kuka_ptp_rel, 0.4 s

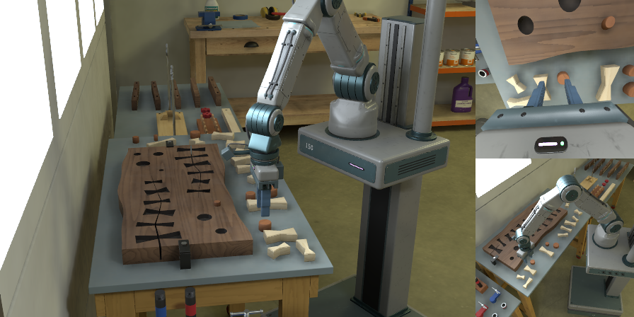R joints -22 40 -1 103 0 38 46, 538 180 75, -1 -1 -100, -44 -90 1, 39. Torso joints 575. Base. Camera 1357 1238 723, -54 -76 -36, -82 58 0

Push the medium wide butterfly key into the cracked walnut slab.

PTP_REL {A1 -4.88, A2 1.43, A3 -0.10, A4 -0.72, A5 0.01, A6 -0.69, A7 4.32}
